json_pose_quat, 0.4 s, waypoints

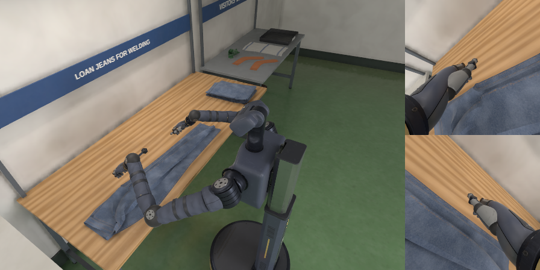R 629 -199 94, 0 0 -100, 100 0 0, 0, tips 64 96 80, 23 80 105, 4 84 111, -13 78 106, -32 69 91. L 678 251 102, 0 0 -100, -100 0 0, 0, tips 64 -96 80, 23 -80 105, 4 -84 112, -14 -79 106, -32 -69 91. Base. Camera -240 824 1184, 44 -64 -63, -84 -54 -4
{"right": {"position": [0.629, -0.199, 0.094], "rotation": [0.001, 0.706, 0.709, 0.000], "gripper": 0.000, "thumb": [0.064, 0.096, 0.080], "index": [0.023, 0.080, 0.105], "middle": [0.004, 0.084, 0.111], "ring": [-0.013, 0.078, 0.106], "little": [-0.032, 0.069, 0.091]}, "left": {"position": [0.678, 0.251, 0.102], "rotation": [0.000, -0.708, 0.707, 0.001], "gripper": 0.000, "thumb": [0.064, -0.096, 0.080], "index": [0.023, -0.080, 0.105], "middle": [0.004, -0.084, 0.112], "ring": [-0.014, -0.079, 0.106], "little": [-0.032, -0.069, 0.091]}, "base": [0.000, 0.000, 0.000]}

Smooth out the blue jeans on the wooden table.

{"right": {"position": [0.621, -0.199, 0.052], "thumb": [0.065, 0.096, 0.079], "little": [-0.031, 0.069, 0.091]}, "left": {"position": [0.673, 0.250, 0.057], "rotation": [0.000, -0.707, 0.707, 0.001], "thumb": [0.064, -0.095, 0.080], "index": [0.023, -0.081, 0.105]}, "base": [-0.001, 0.000, 0.000]}
